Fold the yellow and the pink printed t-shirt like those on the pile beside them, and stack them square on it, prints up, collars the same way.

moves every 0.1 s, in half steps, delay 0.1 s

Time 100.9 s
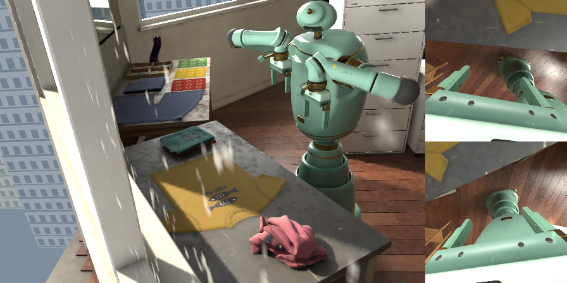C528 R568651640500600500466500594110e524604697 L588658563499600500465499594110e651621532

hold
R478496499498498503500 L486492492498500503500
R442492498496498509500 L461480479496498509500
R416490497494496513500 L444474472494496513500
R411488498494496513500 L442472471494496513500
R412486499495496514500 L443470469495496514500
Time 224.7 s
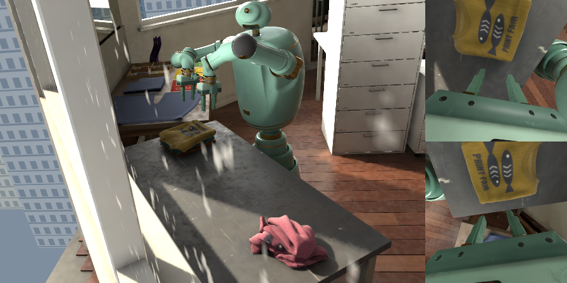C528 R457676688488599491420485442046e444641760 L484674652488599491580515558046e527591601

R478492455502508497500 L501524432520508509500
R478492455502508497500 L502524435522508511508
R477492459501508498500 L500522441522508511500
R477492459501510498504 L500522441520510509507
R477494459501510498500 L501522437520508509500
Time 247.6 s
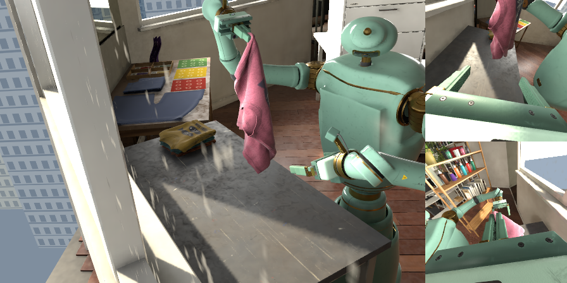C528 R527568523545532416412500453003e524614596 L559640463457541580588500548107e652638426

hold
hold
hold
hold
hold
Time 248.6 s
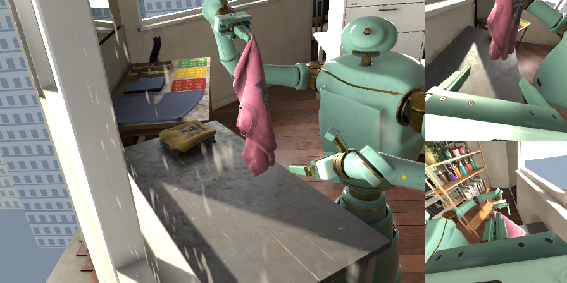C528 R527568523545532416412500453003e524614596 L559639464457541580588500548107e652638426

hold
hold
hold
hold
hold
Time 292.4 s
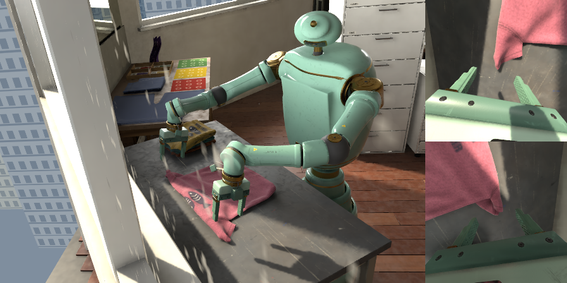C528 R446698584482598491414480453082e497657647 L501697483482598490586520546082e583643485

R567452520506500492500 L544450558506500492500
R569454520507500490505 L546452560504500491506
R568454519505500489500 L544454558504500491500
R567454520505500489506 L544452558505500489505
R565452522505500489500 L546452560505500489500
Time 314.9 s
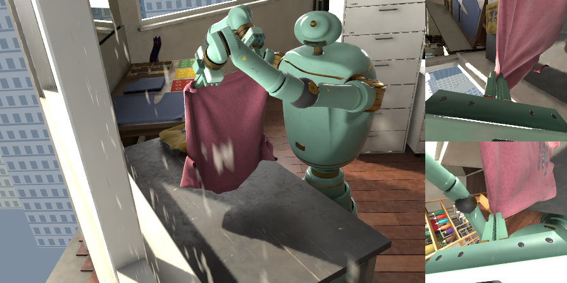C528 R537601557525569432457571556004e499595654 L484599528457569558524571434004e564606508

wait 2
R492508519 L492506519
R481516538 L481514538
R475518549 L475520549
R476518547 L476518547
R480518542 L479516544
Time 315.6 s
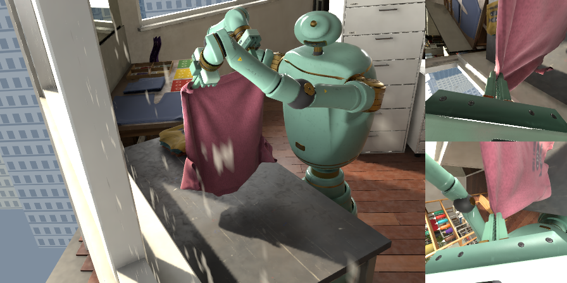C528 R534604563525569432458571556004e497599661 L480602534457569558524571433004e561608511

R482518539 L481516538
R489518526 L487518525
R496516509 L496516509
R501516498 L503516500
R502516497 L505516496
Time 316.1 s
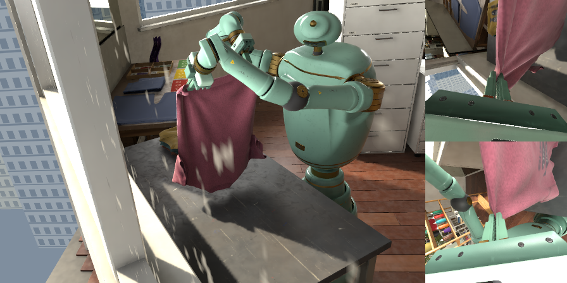C528 R530609572525569432457571556004e497605670 L476607542457569558524571433004e559612514

R507520490 L508520489498500499500
R511524481502500501500 L512524479497500498500
R517526473505500503500 L517526473497500498500
R518526471 L517526473497500498500
R517524473504502501500 L517524473497500498500
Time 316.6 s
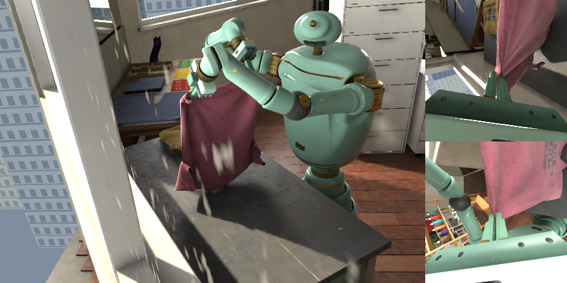C528 R532615567524571433456569557004e496606666 L478613538457570557525569432004e560618509

R515526476504502501500 L516526474494500498500
R518528471 L518528471494500498500
R520530465 L520532465493500495500
R521532463e493512458 L521532463492500494500
R520532465e496514460 L521532463492500494500
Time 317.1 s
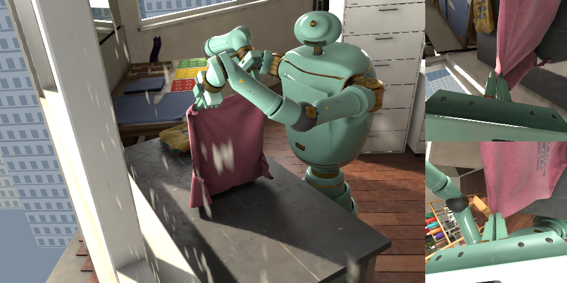C528 R536623559523572435456567560004e495606657 L483621530458574553527566430004e563624503

R522532466e496516460 L521532463492500494500
R523532465501500498500e497514459 L522532466492500494500
R520532465e499514460 L523532465492498494500
R520532465e499514463 L521534463492498494500
R520532465e503510461 L520532465493500495500
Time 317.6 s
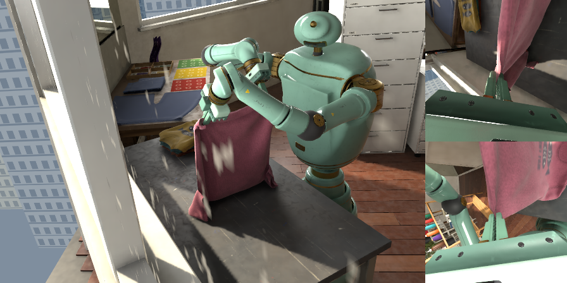C528 R542632549524573436457567560004e494610646 L488631520462580547531559425004e568629497

R521532463500502497500 L521532463492500494500
R521530463 L521532463492500494500
R520532465 L522534466492498494500
R520532465500500500500 L522532466492498494500
R520532465 L521532463492500494500
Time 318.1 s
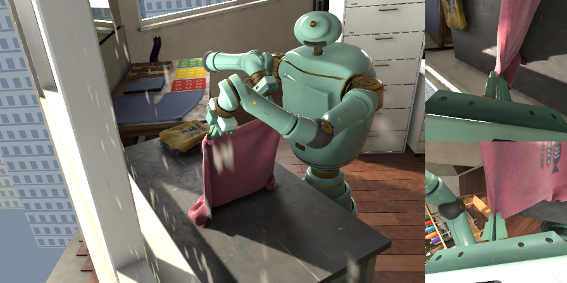C528 R547641539524573436458568560004e495613635 L493640510465584541535552422004e573634492

R520532465 L521532463492500494500
R520532465 L521532463492498494500
R520530465501500498500 L521532463492498494500
R520532465 L522532466492500494500
R520532465 L523532465492500494500
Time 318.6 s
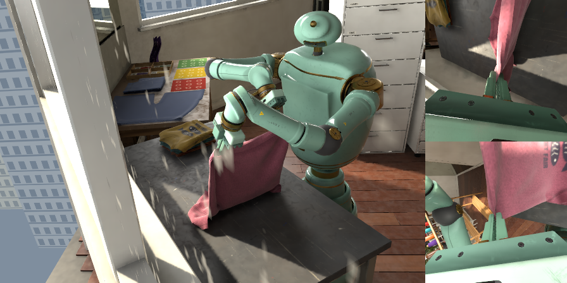C528 R552650529525573436458567561004e498618624 L499649500469589534538544419004e577637488

R522532466498502499500 L521532463492498494500
R523532465 L521530463492498494500
R521532463 L520530465492500494500
R520532465501500498500 L521532463492500494500
R520532465 L521532463492498494500
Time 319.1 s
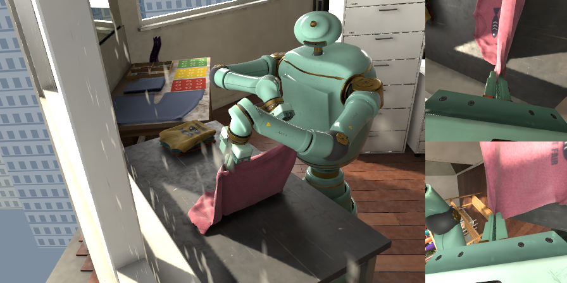C528 R558659519525573436459568561004e502624614 L504658490474592528540537416004e582641485

R520532465 L520532465491498496500
R519530467 L520530468492498497500
R511518481 L514516480495500497500
L505504493
R500498503
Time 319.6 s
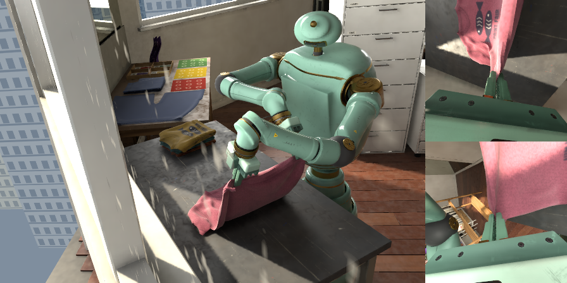C528 R563667511526573437459567561004e508629606 L509666482477595522543530415003e586644483

hold
hold
hold
hold
hold
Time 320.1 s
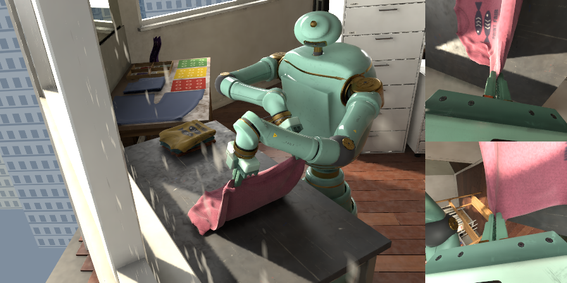C528 R563667511526573437459568561004e507629606 L509666482478595522543529415003e586644483

hold
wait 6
R499498502 L500498503
R498498503 L499498504 B500501500
R498498506 L498500506 B500503500
R497500508 L497500508 B500505500
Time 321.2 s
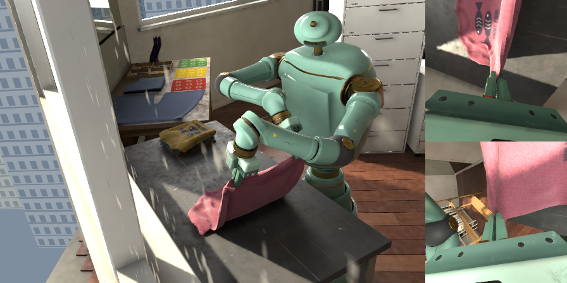C528 R562667511526573437459568561004e507629606 L509666482478595522543529414003e586644483

R496500509 L496500509 B500506500
R496500512501500498500 L494498513 B500506500
R494498515 L494498515 B500507500
R492498519 L493498517 B500509500
R492498519 L493498517 B500510500
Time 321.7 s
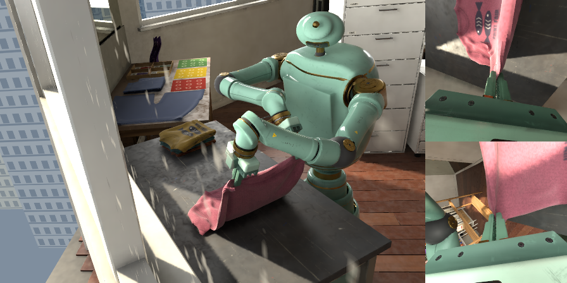C528 R562667511526573437459568561004e507629606 L509666482478595521543529414003e586644481

R492500519 L492498519 B500511500
R489500522 L489498522 B500512500
R488500524 L488498524 B500513500
R488500524 L487500525 B500513500
R488498524 L487500525 B500514500
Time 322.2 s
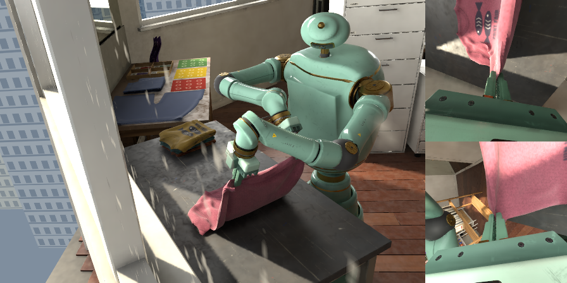C528 R562667511526573437459568561004e507629606 L509666482478595522543529414003e586644477

R486498527 L486498527 B500515500
R488500528 L486498527 B500516500
R486500530 L486498530 B500516500
R485500528 L486498530 B500516500
R484498530 L484498530 B500517500
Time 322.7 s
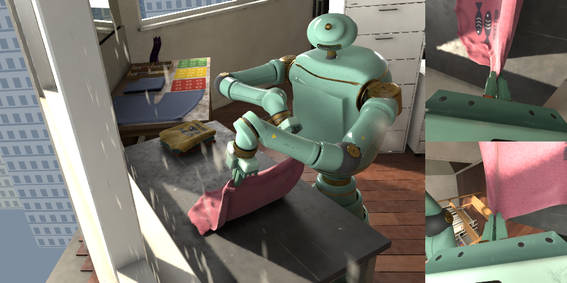C528 R562667511526573437459568561004e507629606 L509666482478595522543529415003e587644473

R485498531 L484498530 B500517500
R486500530 L486498530 B500517500
R485500531 L485500531 B500517500
R485500531 L485500531 B500517500
R485498531 L484498530 B500517500
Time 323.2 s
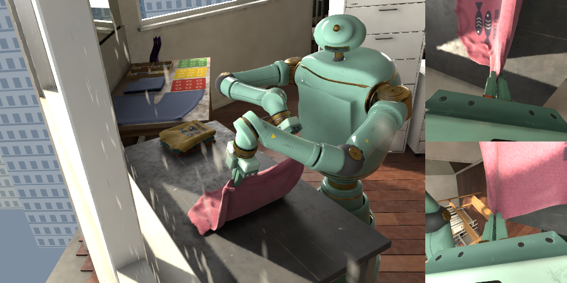C528 R562667511526573437459568561004e508629607 L509666482478595522543529415003e587644469

R485498528 L485498528 B500517500
R485500528 L486498530 B500516500
R488500528 L486498530 B500516500
R488500528 L486498527e486504520 B500515500
R487500525 L487498525 B500514500
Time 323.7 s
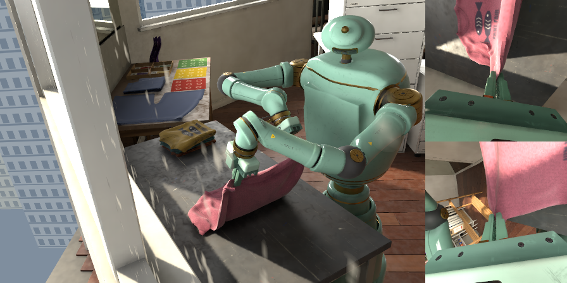C528 R562667511526573437459568561004e510630608 L509666482478595522543529414003e587643465

R487500525 L487500525 B500514500
R488498524 L488498524499500502500 B500514500
R489498522 L489498522 B500513500
R491500520 L491498520 B500511500
R492500519 L491498520 B500510500
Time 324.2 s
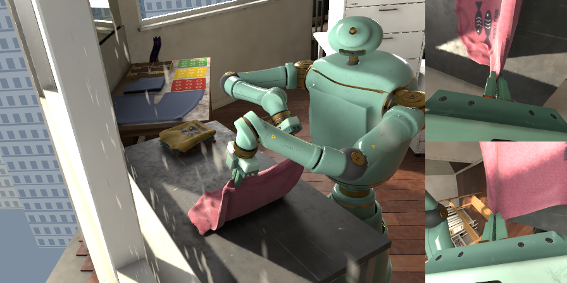C528 R562667511526573437459568561004e512630609 L509666482477595522543530415003e587643463

R492500519 L492498519 B500510500
R494498515 L494498515 B500509500
R495498511 L495500511 B500507500
R495498511 L495500511 B500506500
R495500511 L495498511 B500505500
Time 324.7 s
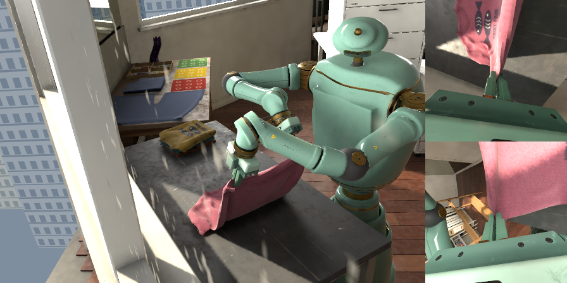C528 R562667511526573437459568561004e515630610 L509666482477595522543530415003e587642462

R498500506 L497498508 B500504500
R499500504
hold
R500498503
hold
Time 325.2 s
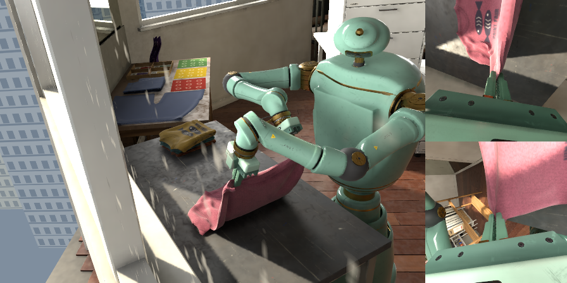C528 R562667511526573437459568561004e515630611 L509666482477595522543530415003e587642461

L502498501
hold
hold
hold
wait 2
R509514487504500501500 L509514487
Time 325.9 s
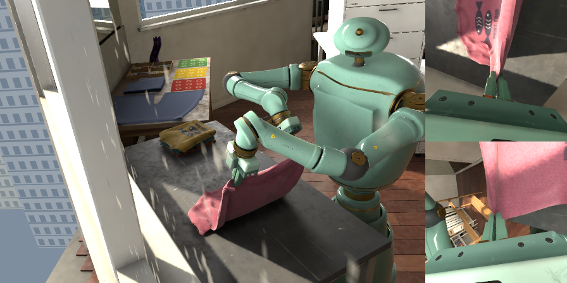C528 R562667511526573437459568561004e515630611 L509666482477595522543530414003e587642461

R517530473508500503500 L517530473
R520536465509502504500 L520536465501500498500
R517534466509502504500 L520534465
R518534468509502504500 L519534469500500497500
R519534469509502504500 L519536469500500497500
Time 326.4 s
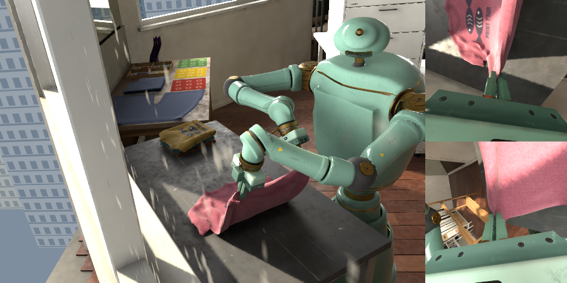C528 R566675503524578442458562566004e516631599 L513674475478595522543530415003e591647457

R520534468509502504500 L519534467501500498500
R519534467508500503500 L519534467501500498500
R518534468508500503500 L520534468
R519534469509502504500 L520534468
R520534468509502504500 L519534467501500498500
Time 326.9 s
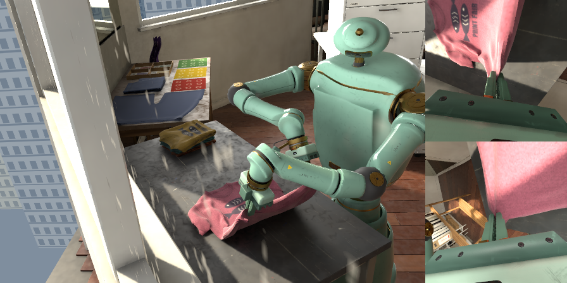C528 R571685495521583449456555572004e520633585 L518684466480595523543529415003e597653453

R519534467509500504500 L519534467
R518534468510500503500 L519536467500500497500
R519534469509502501500 L519534467
R519534469508502503500 L519534469
R518534468509502504500 L519534469501500498500
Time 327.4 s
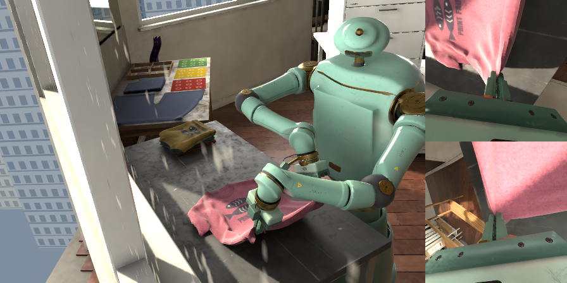C528 R576695486519588457456547577004e526636571 L522693457481595523544529415003e602658450

R516534470509500504500 L518538471
R516536474509500504500 L514538473500498497500
R513538478509500504500 L515538476500498497500
R513538478510500503500 L513536478501500498500
R515538476510502503500 L515538476501500498500
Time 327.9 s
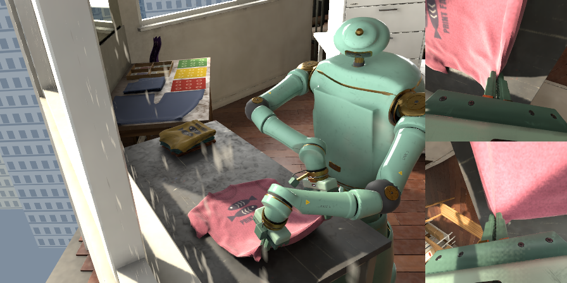C528 R580705478515593465454538581004e535640560 L526704449483595524545529416003e606662449

R515538476510502503500 L515538476500500497500
R513536478509500504500 L515538476500500497500
R513536478509500504500 L513538478
R513538478510500503500 L513538478501500498500
R512536476509500501500 L513534478
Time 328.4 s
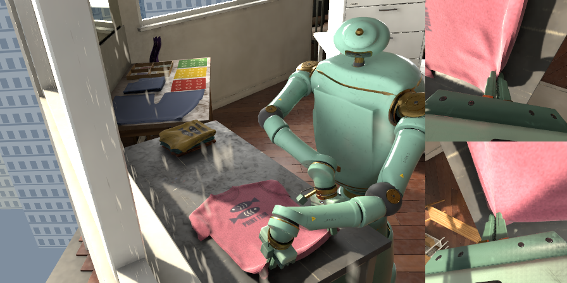C528 R584716472513596475454528584004e545645550 L530715443485596525545530416003e608665450

R508522486 L508520486500500497500
R502506497500500503500 L503506495
hold
hold
hold
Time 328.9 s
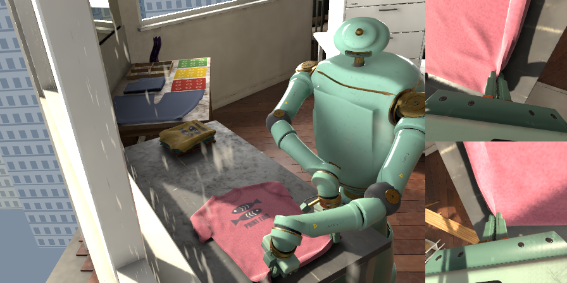C528 R585720469512597478454525585004e552648546 L531719440486596526545529416003e607665450

hold
hold
R502498501
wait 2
R500496500500500500519 L500496500500500500518
R501496498498500499540 L501496498500500500540
R501496498 L501496498
